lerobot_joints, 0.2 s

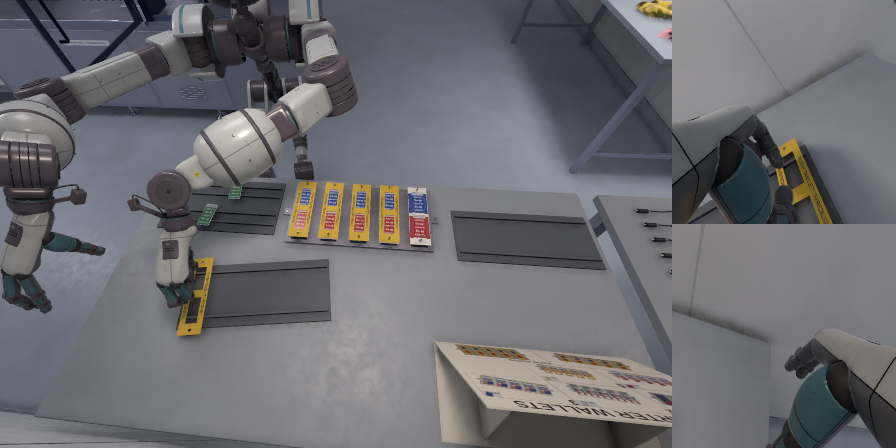R joints 131 45 -79 78 -122 87 -120, 949 -356 160, 0 0 -100, 86 -51 0, 119, tips 21 -14 152, 30 130 154, 6 130 154. L joints 139 8 -105 71 68 -64 71, 952 -138 59, 7 0 -100, -100 1 -7, 13, tips 24 -34 133, 26 -82 136, 8 -54 93. Torso joints 275. Base. Camera 1284 214 761, -57 2 -82, 8 100 -3
{"right_j1.pos": 131.2, "right_j2.pos": 44.6, "right_j3.pos": -79.1, "right_j4.pos": 77.9, "right_j5.pos": -122.3, "right_j6.pos": 87.2, "right_j7.pos": -119.6, "right_grip.pos": 100, "right_thumb_x.pos": 21.3, "right_thumb_y.pos": -13.6, "right_thumb_z.pos": 151.9, "right_index_x.pos": 29.9, "right_index_y.pos": 129.6, "right_index_z.pos": 153.6, "right_middle_x.pos": 5.7, "right_middle_y.pos": 130.3, "right_middle_z.pos": 154.5, "left_j1.pos": 138.8, "left_j2.pos": 8.3, "left_j3.pos": -105.1, "left_j4.pos": 70.6, "left_j5.pos": 67.6, "left_j6.pos": -63.6, "left_j7.pos": 70.8, "left_grip.pos": 11, "left_thumb_x.pos": 23.9, "left_thumb_y.pos": -34.4, "left_thumb_z.pos": 133.1, "left_index_x.pos": 26.0, "left_index_y.pos": -81.8, "left_index_z.pos": 135.6, "left_middle_x.pos": 8.3, "left_middle_y.pos": -53.9, "left_middle_z.pos": 92.8, "t1.pos": 275.4, "forward.pos": 0.0, "left.pos": 0.0, "turn_left.pos": 0.0}

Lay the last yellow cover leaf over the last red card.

{"right_j1.pos": 131.2, "right_j2.pos": 44.6, "right_j3.pos": -79.1, "right_j4.pos": 77.8, "right_j5.pos": -122.3, "right_j6.pos": 87.2, "right_j7.pos": -119.6, "right_grip.pos": 100, "right_thumb_x.pos": 21.2, "right_thumb_y.pos": -13.5, "right_thumb_z.pos": 151.9, "right_index_x.pos": 30.0, "right_index_y.pos": 129.5, "right_index_z.pos": 153.6, "right_middle_x.pos": 5.7, "right_middle_y.pos": 130.2, "right_middle_z.pos": 154.5, "left_j1.pos": 138.7, "left_j2.pos": 8.4, "left_j3.pos": -105.2, "left_j4.pos": 70.8, "left_j5.pos": 67.3, "left_j6.pos": -63.4, "left_j7.pos": 71.0, "left_grip.pos": 11, "left_thumb_x.pos": 24.0, "left_thumb_y.pos": -33.8, "left_thumb_z.pos": 133.1, "left_index_x.pos": 25.9, "left_index_y.pos": -82.4, "left_index_z.pos": 135.6, "left_middle_x.pos": 8.0, "left_middle_y.pos": -54.0, "left_middle_z.pos": 92.3, "t1.pos": 275.4, "forward.pos": -0.1, "left.pos": 0.2, "turn_left.pos": 0.0}
